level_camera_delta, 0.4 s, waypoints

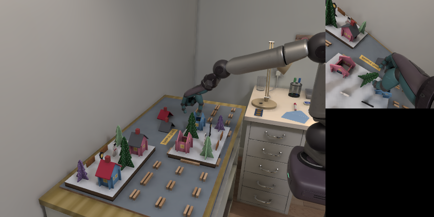R 127 475 1071, -2 100 2, -92 -2 40, 29, tips 15 16 124, 15 76 125, 7 45 68, -10 40 61, -22 40 55. Base. Camera 631, 0 39 92, 100 0 0

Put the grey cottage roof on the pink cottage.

R454448552499501500497t500502500i500499500m500500505r500500502l501499504 B500500500
